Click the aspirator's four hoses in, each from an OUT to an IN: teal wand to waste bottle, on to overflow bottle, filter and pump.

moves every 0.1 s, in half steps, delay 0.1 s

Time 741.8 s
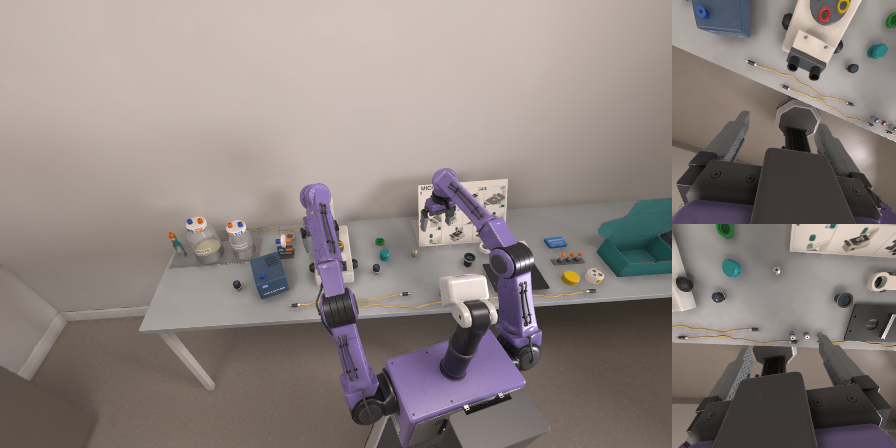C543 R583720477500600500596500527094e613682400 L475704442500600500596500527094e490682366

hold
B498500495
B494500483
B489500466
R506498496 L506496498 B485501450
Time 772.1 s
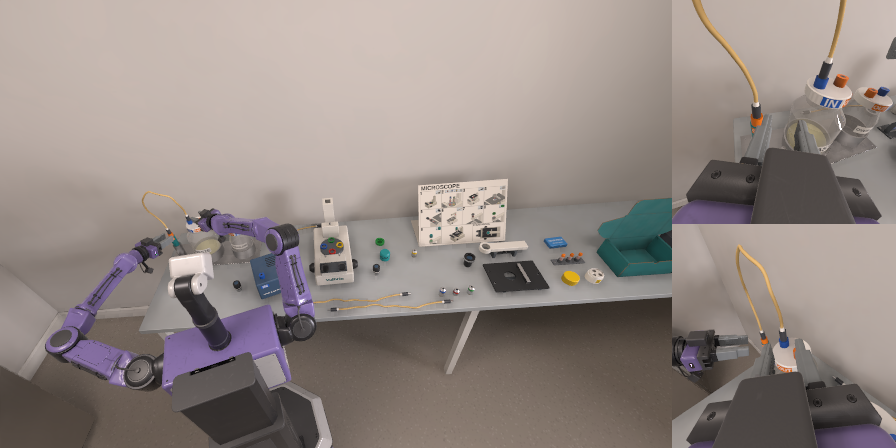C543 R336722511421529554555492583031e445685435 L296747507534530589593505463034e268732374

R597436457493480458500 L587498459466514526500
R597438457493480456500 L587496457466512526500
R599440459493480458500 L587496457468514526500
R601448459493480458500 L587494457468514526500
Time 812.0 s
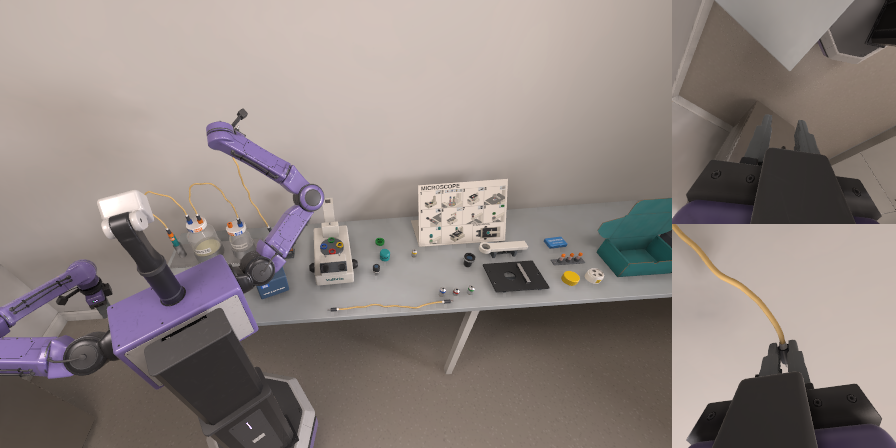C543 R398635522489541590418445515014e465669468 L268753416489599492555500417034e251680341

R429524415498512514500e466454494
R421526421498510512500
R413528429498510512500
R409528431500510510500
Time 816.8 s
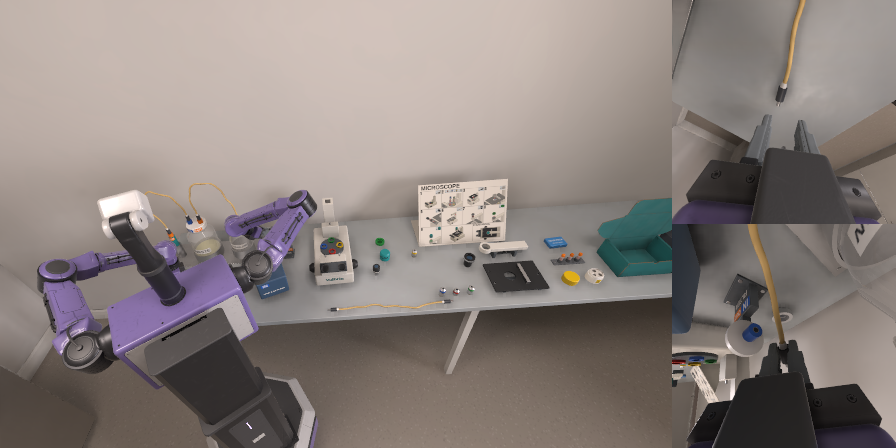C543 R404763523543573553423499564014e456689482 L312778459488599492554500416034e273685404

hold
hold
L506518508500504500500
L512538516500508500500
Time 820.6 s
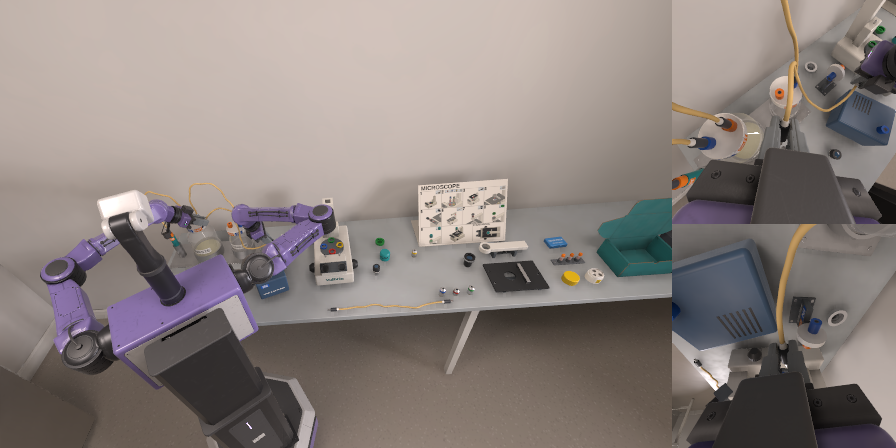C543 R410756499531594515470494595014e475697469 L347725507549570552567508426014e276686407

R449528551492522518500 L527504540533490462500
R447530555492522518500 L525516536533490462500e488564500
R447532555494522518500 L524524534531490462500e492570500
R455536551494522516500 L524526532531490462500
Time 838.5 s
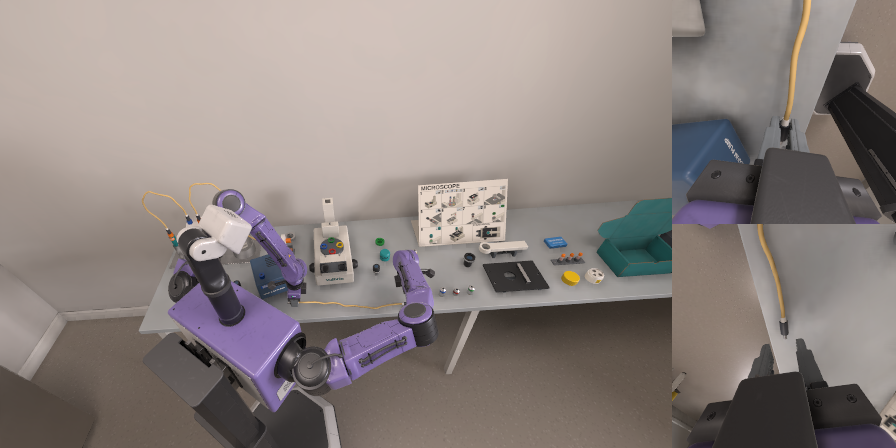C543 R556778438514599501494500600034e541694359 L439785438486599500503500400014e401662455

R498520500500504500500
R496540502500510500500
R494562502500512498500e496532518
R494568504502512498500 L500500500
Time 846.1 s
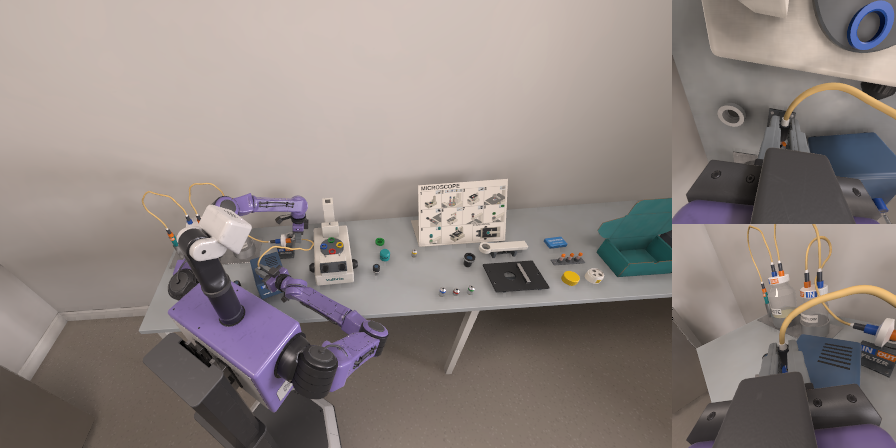C543 R404755462421514560561500579014e513746377 L438773518487599500504500400014e386683471

R498516500e494510496 L484498500
R496520500498500498500e492508500 L480500500
R494528502498500496500e492506502 L474500502498500502500
R492534504e490506502 L468500504498500504500
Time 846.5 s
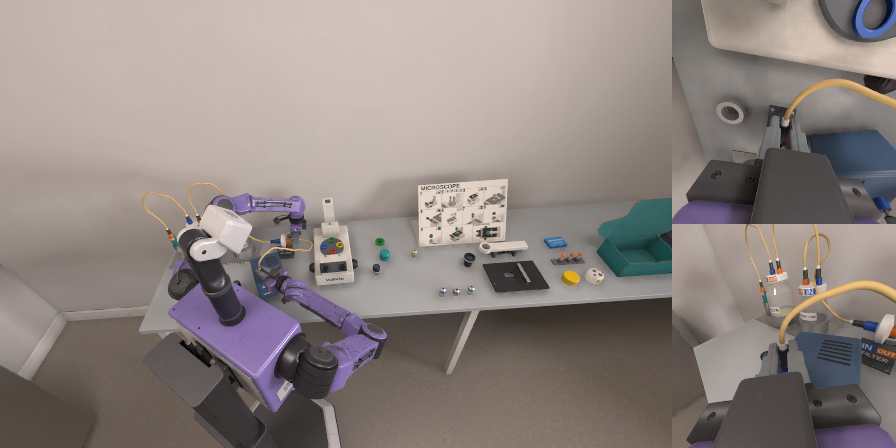C543 R404757462422513561562500579014e512748376 L436774518487599500504500400014e384682471

R492534504496500494500e492504502 L468502504
R490536506 L466502504
R490536506 L466502506
R490528506496500494500
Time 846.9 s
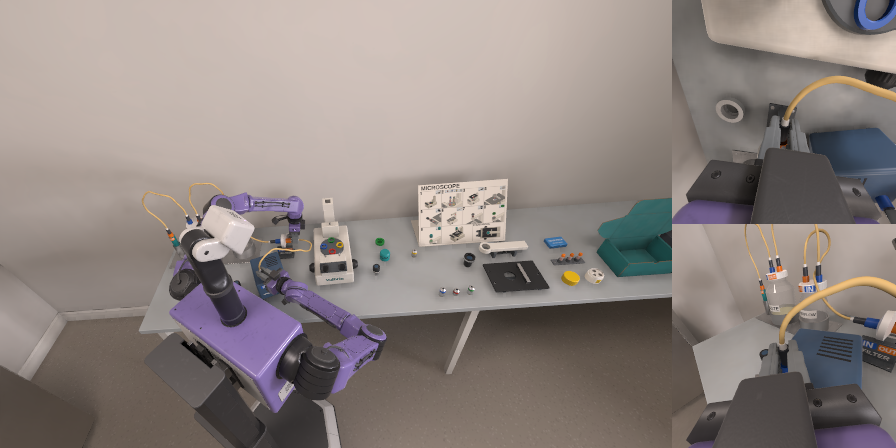C543 R404760462422513561561500579014e511748376 L434773518488599499504500400014e381681471

L474502506500498506500
hold
hold
hold
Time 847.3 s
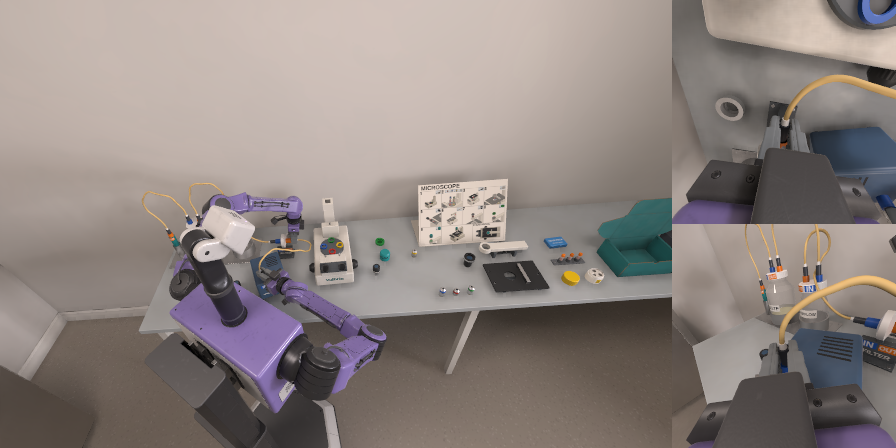C543 R404760462422513561561500579014e510748376 L433774518488599500504500400014e381681471

L474502506498500506500
R490528506
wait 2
R494522504496500494500 L482502504500500504500
R496514502498500496500 L488500502
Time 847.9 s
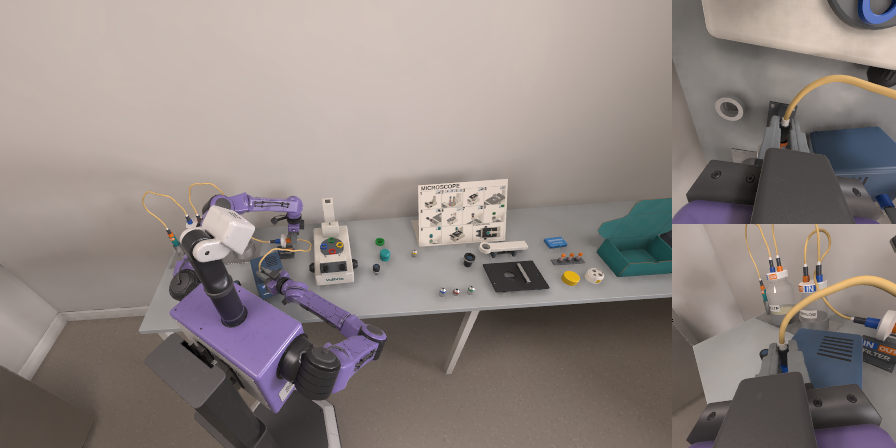C543 R404760462422513561561500579014e510748376 L433774518488599499504500400014e381681471

R498508502 L494500502500500502500
R500502500498500498517 L498500500500500502517
L498500500
R498496500500500500500 L500498500
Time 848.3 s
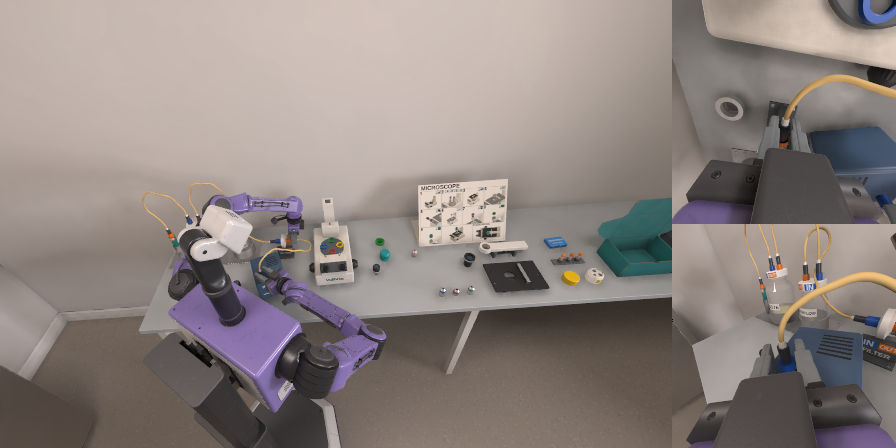C543 R404760462422514561561500579031e511748375 L433774518487599499505500400030e382681471

R502496498
R508498496 L508494498
R522494484 L510474500
R538490471500500500540 L512448500
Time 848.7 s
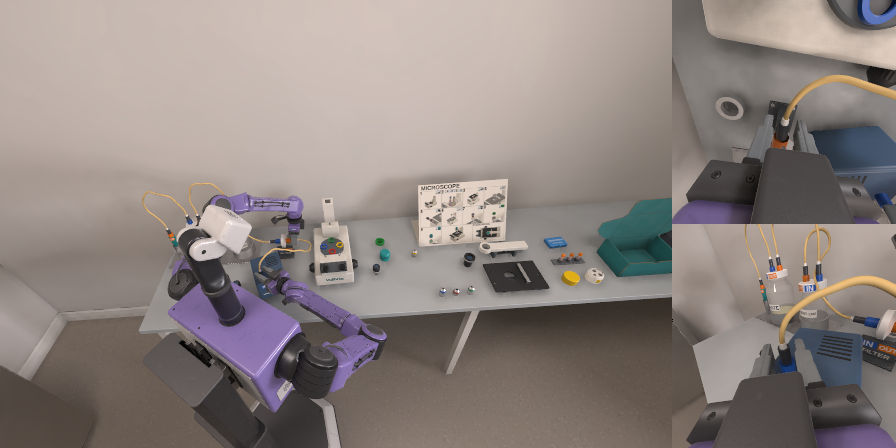C543 R404760462422514561561500579031e512748375 L434773518487599499504500400031e382681471

R555480457500500500540 L512420502
R563472447500500500540 L512402500
R571458443500500500530 L512386500e492458484
R573450441 L510378500500500500540e492456482
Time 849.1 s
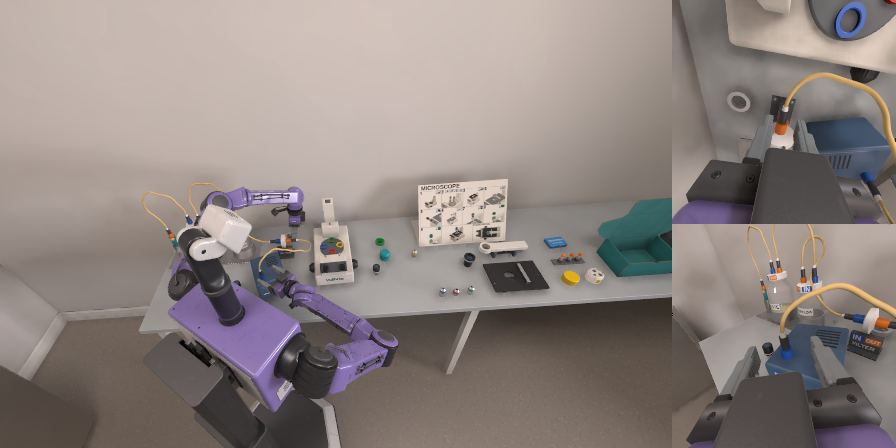C543 R414756454422514561562500579088e520746368 L436759518487599499504500400031e383676469

R565450449 L510388500500500500540e496462482
R549460461 L508408500500500500540
R528476476 L508444498500500500523
R512488490 L504474500
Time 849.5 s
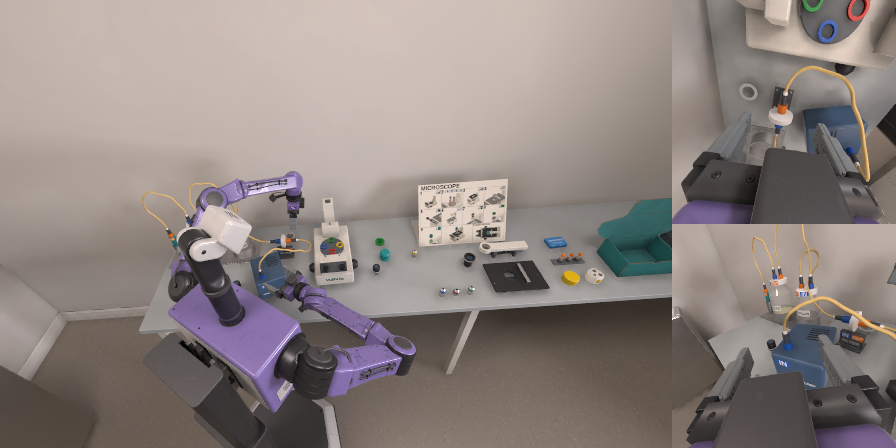C543 R425748446422514561562500579094e531738359 L438740518487599500504500400094e382669466

hold
hold
hold
hold
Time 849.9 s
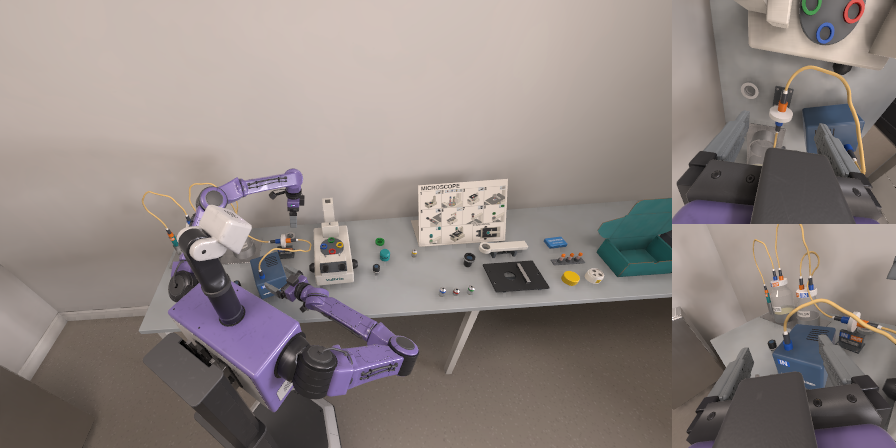C543 R425747445422514561561500579094e533737358 L438739518487599500504500400094e382668465

hold
hold
hold
hold
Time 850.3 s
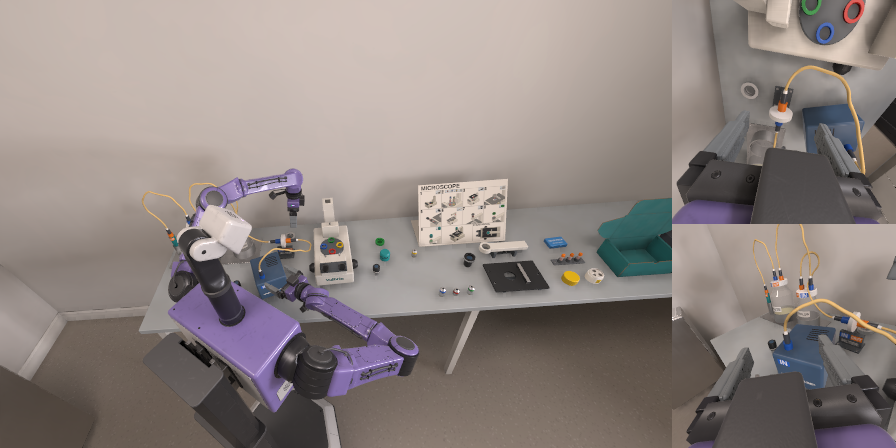C543 R425747445422514561561500579094e533737358 L438739518487599500504500400094e382668465

hold
hold
hold
hold
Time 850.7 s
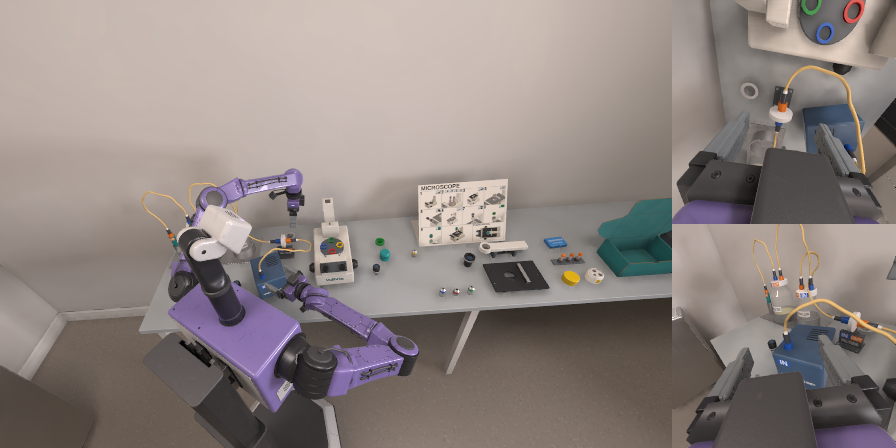C543 R425747445422514561561500579094e533737358 L438739518487599500504500400094e382668465

done
